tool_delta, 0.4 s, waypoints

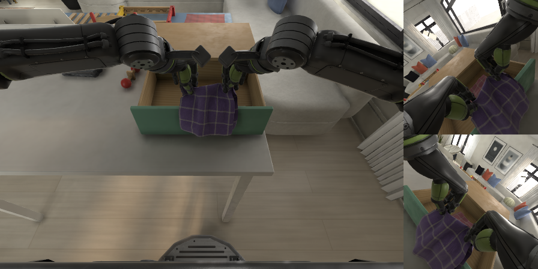R 69 345 407, -13 99 6, -35 -10 93, 0, tips 12 53 120, 21 42 122, 0 56 126, -11 42 119, -28 49 110. L -30 345 408, 13 99 6, -33 10 -94, 0, tips 16 -39 125, 22 -54 126, 4 -51 127, -13 -47 121, -28 -49 109. Base. Head 0 54. Camera 1376, 0 81 59, 100 0 0

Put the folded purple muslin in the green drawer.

R449603586500500500500t509531478i497482489m505484492r500500500 L452397586501500500500t505454472i497527485m502516491r500500500l500500500
